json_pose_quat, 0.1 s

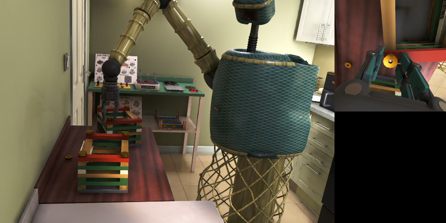R 678 -194 168, 0 0 -100, -95 31 0, 37. Base. Camera 991 1165 626, -40 -87 -29, -92 39 9
{"arm": {"position": [0.678, -0.194, 0.168], "rotation": [0.001, -0.587, 0.809, 0.000], "gripper": 0.037}, "base": [0.000, 0.000, 0.000]}

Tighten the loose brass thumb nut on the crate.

{"arm": {"position": [0.677, -0.193, 0.168], "rotation": [0.001, -0.670, 0.742, 0.000]}, "base": [0.000, 0.000, -0.001]}
